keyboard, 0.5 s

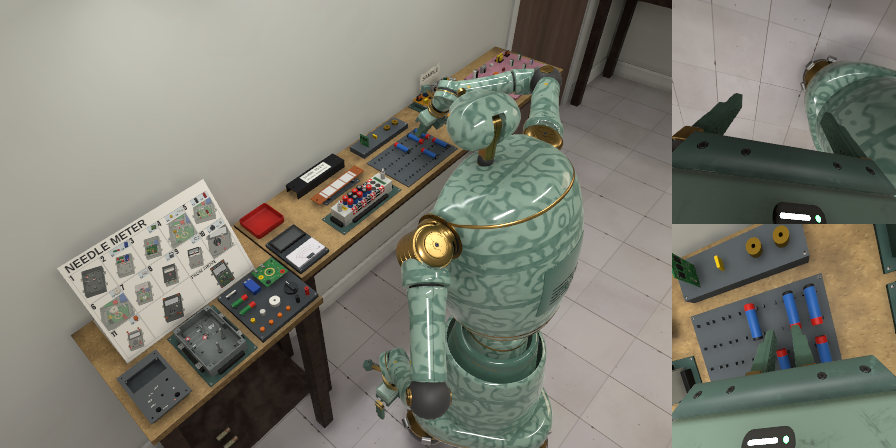R 220 1114 1514, -33 90 29, 74 5 67, 22. L 69 1486 714, 0 100 0, 70 0 71, 110. Base. Camera 1983, -5 71 70, 100 7 0

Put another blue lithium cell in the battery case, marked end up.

R> d7 f19 w11 i4 q3 j1
